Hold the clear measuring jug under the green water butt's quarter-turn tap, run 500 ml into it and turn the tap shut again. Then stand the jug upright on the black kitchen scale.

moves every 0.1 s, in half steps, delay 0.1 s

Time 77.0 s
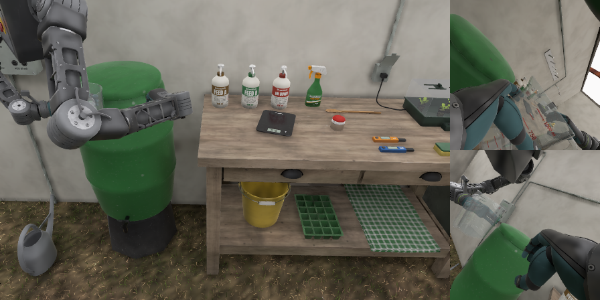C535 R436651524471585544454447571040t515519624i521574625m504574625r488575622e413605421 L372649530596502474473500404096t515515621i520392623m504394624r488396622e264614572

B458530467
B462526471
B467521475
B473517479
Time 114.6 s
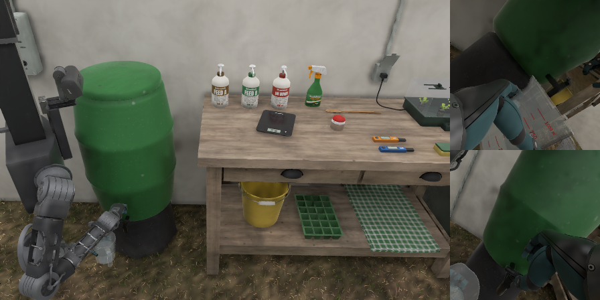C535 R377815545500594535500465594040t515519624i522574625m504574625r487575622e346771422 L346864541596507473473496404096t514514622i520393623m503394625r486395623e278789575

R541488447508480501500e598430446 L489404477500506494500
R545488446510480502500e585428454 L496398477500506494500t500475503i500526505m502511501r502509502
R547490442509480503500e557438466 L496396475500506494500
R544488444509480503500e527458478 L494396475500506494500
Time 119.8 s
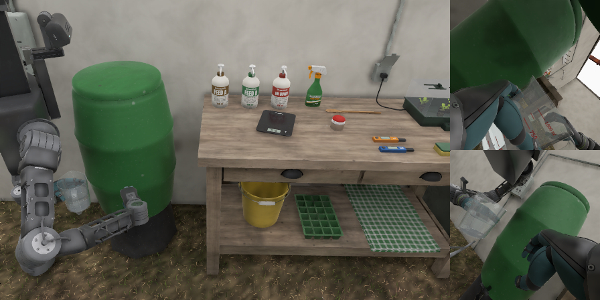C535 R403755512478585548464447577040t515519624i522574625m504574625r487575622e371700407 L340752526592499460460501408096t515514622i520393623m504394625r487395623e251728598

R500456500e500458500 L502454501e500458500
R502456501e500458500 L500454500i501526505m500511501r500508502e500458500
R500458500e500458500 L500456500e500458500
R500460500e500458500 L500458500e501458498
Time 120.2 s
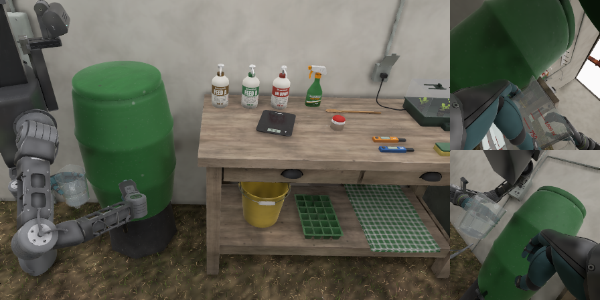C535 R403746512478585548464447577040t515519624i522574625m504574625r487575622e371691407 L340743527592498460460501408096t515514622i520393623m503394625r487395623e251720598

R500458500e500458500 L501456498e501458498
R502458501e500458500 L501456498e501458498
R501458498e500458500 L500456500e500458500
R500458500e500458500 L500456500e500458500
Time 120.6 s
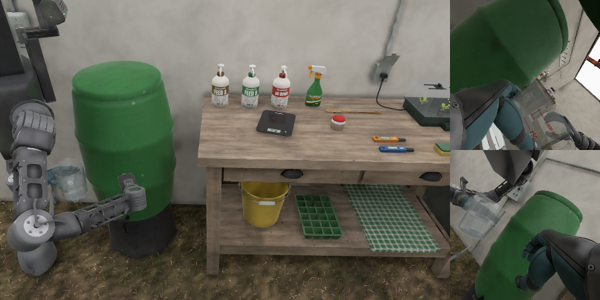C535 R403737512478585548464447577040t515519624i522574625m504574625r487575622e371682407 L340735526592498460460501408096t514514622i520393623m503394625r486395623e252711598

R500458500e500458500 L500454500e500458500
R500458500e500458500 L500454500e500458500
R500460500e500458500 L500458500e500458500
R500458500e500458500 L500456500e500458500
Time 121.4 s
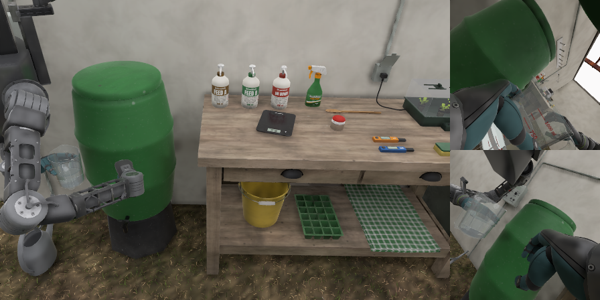C535 R403719512478585548464447577040t515519624i522574625m504574625r487575622e371664407 L340717526592499460460501408096t514514622i520393623m503394625r486395623e252693598

R500458500e500458500 L502456501e500458500
R500460500e499460502 L500458500e503458499
R500466500e501462504 L500466500e505458498
R502474501e501468504 L500472500t500475503i500526505m502511501r501509501e503466497
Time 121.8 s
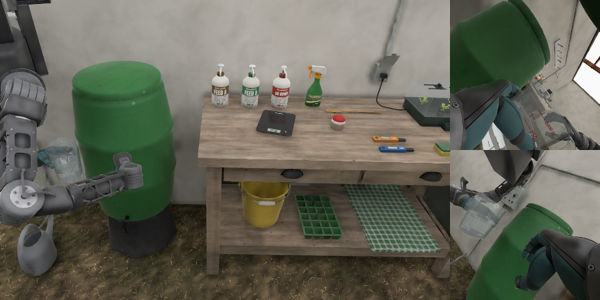C535 R403711512478585548464447577040t515519624i522574625m504574625r487575622e371656407 L340708526592499460460501408096t514514622i520393623m503394625r486395623e252684598

R502480501e501478503 L500478500e501476498
R500486500 L500484500e500488500
hold
hold
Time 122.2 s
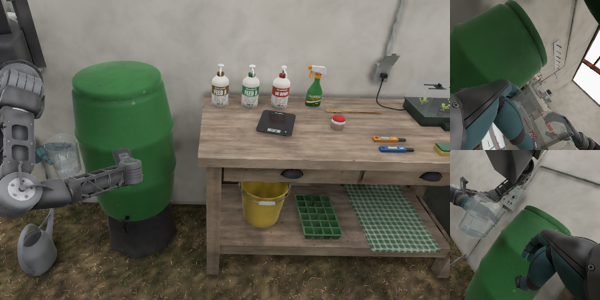C535 R403707512478585548464447577040t515519624i522574625m504574625r487575622e371650408 L340704526592498460460501408096t514514622i520393623m503394625r486395622e252679598

hold
R500496500 L500494500
R500490500e500490500 L500488500e500490500
R500480500e502480501 L500476500e501478498
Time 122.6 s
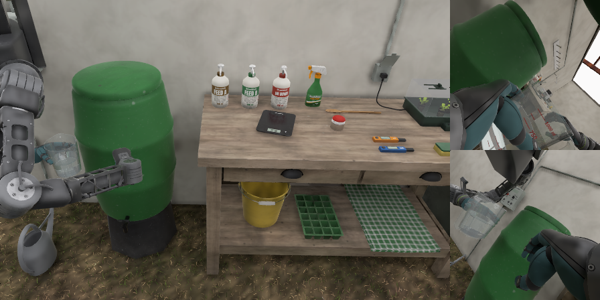C535 R403706512478585548464447577040t515519624i522574625m504574625r487575622e371650408 L340704527592498460460501408096t514514622i520393623m503394625r486395622e252679598

R502468501e502468501 L501466498e501466498
R503458499e500460500 L503456499e500460500
R501448498e501454498 L500446500e497456501
R500448500e501452498 L500444500e497456503
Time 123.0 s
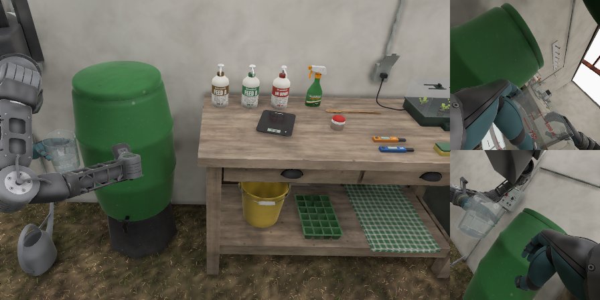C535 R403700512478585548464447577040t515519624i522574625m504574625r487575622e371644408 L340698526592498460460501408096t514514622i520393623m503394625r486395622e252673598

R500454500e501456498 L500450500e497456501
R500458500e500458500 L500456500e500458500
R500458500e500458500 L500456500e500458500
R500456500e500458500 L500454500e500458500
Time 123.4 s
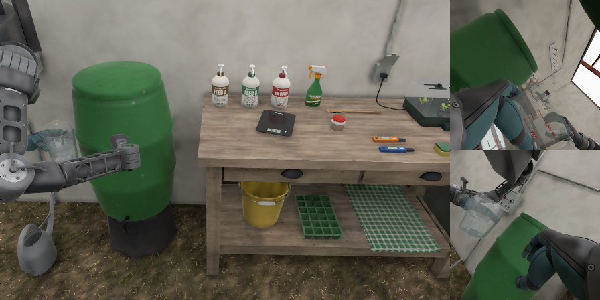C535 R403690511478585548464447577040t515519624i522574625m504574625r487575622e371635407 L340687526592498460460501408096t514514622i520393623m503394625r486395622e252664598

R500458500e500458500 L500456500e500458500
R500458500e500458500 L500456500e500458500
R500460500e500458500 L500458500e500458500
R500458500e500458500 L502456501e500458500
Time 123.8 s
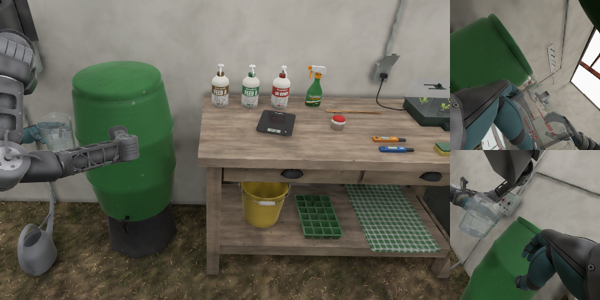C535 R403681512478585548464447577040t515519624i522574625m504574625r487575622e371626407 L340678526592499460460501408096t514514622i520393623m503394625r486395622e252655598

R500460500e500460500 L500458500e501458498
R500458500e500460500 L500458500e500458500
R500458500e500460500 L500458500e500458500
R500456500e500458500 L500454500t502475503i499526505m501511501r502509502e500458500
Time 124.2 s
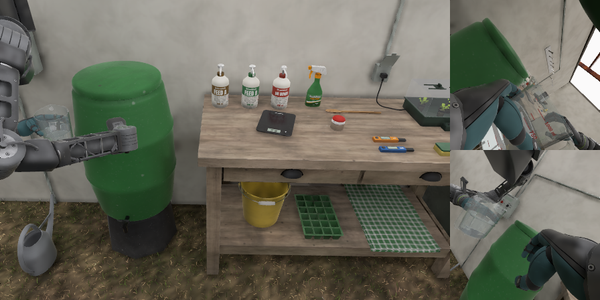C535 R403672512478585548464447577040t515519624i522574625m504574625r487575622e371617407 L340670526592499460460501408096t514514622i520393623m503394625r486395622e252646598

R500458500e500458500 L500454500e500458500
R500460500e502458501 L500456500e500458500
R500460500e502458501 L500458500e500458500
R500460500e500460500 L500458500e503458499
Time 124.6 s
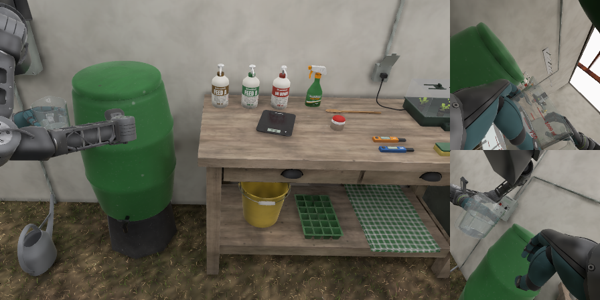C535 R403663512478585548464447577040t515519624i522574625m504574625r487575622e371608407 L340661526592499460460501408096t514514622i520393623m503394625r487395622e251637598

R500466500e499462502 L500464500e503460497
R500476500e501470504 L502474501e503466497
R502488501 L502486501e503482497
Le503496499
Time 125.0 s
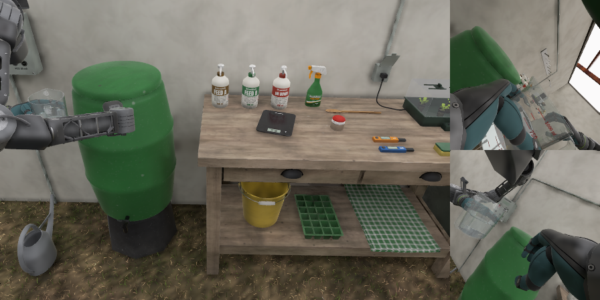C535 R403657512478585548464447577040t515519624i522574625m504574625r487575622e371600408 L340654526592499460460501408096t515514622i520393623m503394625r487395622e252629598

R500498500
hold
hold
hold
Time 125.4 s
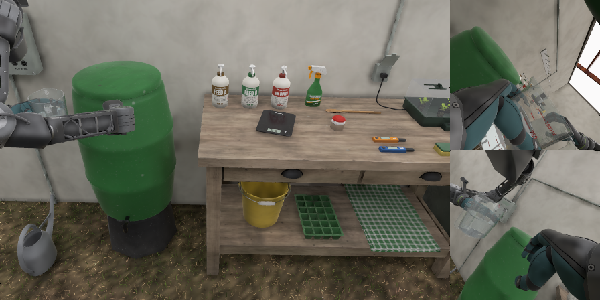C535 R403656512478585548464447577040t515519624i522574625m504574625r487575622e371600408 L340654527592498460460501408096t515514622i520393623m503394625r487395622e252628598

B501499501
B504497503
B509496506
B513494508
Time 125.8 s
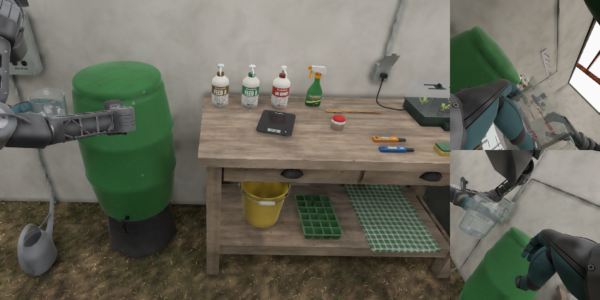C535 R403656512477585548464447577040t515519624i522574625m504574625r487575622e372600408 L341654526592499460460501408096t515514622i520393623m503394625r487395622e253628598

B517490511
B521488514
B525486517
B528483519
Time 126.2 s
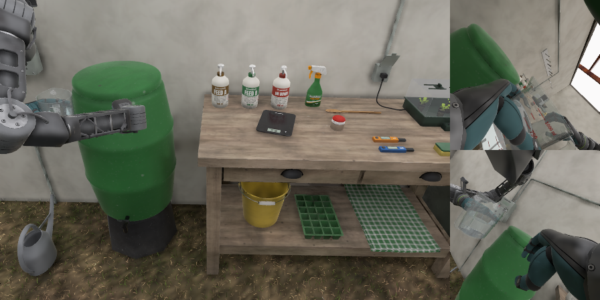C535 R411656514476585547461447576040t515519624i522574625m504574625r487575622e383600410 L348654527593499463463500407096t515514622i520393623m503394625r487395622e258628596

B531481521
B535479523
B539475526
Lt500475503i500526505r501508502 B542472528
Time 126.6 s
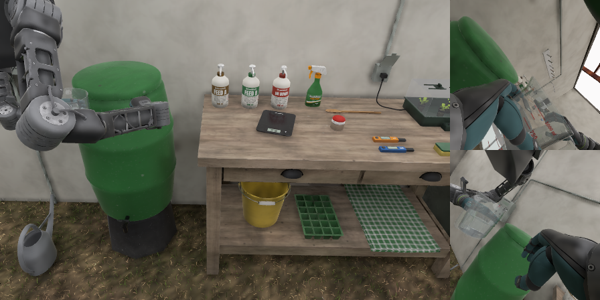C535 R427656520473585546457447573040t515519624i522574625m504574625r487575622e405600414 L363654529595499469469501405096t515514622i520393623m503394625r487395622e269628592

B544469530
B546466532
B548463534
B550460535
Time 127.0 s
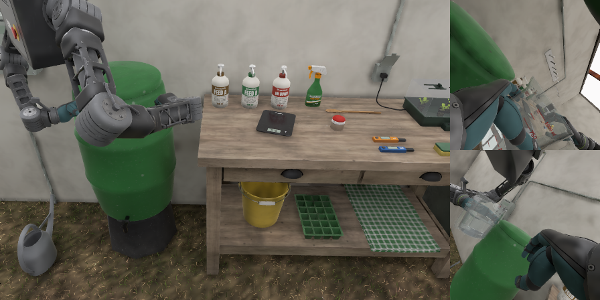C535 R449656528469585543451447569040t515519624i522574625m504574625r487575622e437600420 L385654531597499477477501403096t514514622i520393623m503394625r487395622e286628585

B551457536
B552454538
B552451539
B552448540
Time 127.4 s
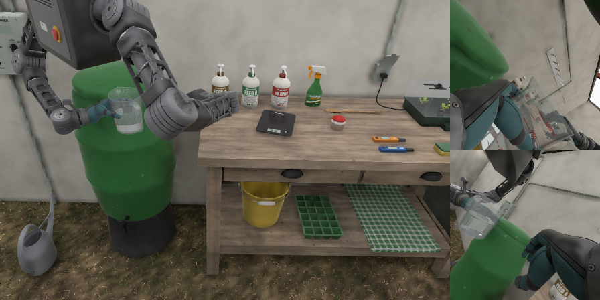C535 R477656537465585540444447563040t515519624i522574625m504574625r487575622e475600428 L412654534599499488488501401096t514514622i520393623m503394625r487395622e308628577

B552445540
B552443541
B550441541
B548439541
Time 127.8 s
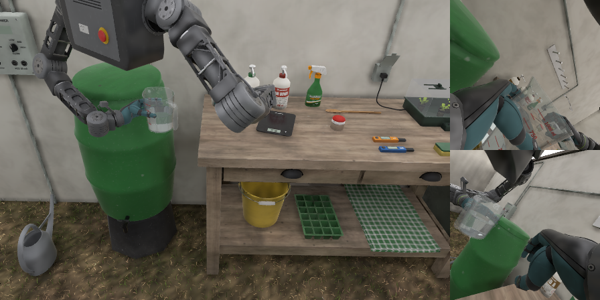C535 R506656547461585535436447556040t515519624i522574625m504574625r487575622e518600439 L443654536600498499499501400096t514514622i520393623m503394625r487395622e334628568

B546437541
B545436541
B542436541
B539436541
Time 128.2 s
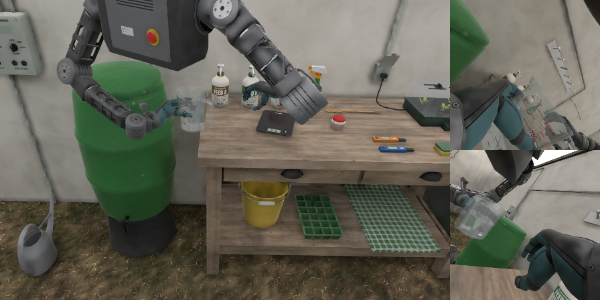C535 R536656557457585530430447548040t515519624i522574625m504574625r487575622e560600452 L474654539599498511511501401096t514514622i520393623m503394625r487395622e362628557

B536437540
B534437538
B531438537
B528440536
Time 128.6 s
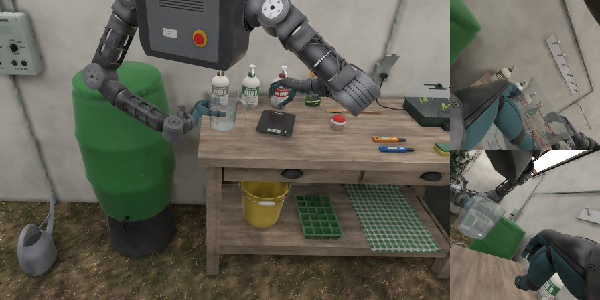C535 R563656567453585525425447540040t515519624i522574625m504574625r487575622e599600465 L504654542597498523523501403096t514514622i520393623m503394625r487395622e390628546

B525442535
B522445533
B519448531
B517451529
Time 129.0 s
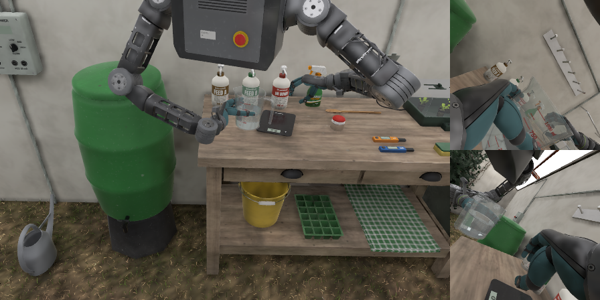C535 R585656575451585520421447532040t515519624i522574625m504574625r487575622e632600477 L529654544595498533533501405096t514514622i520393623m503394625r487395622e415628536

B515454527
B513457525
B510461523
B509465521
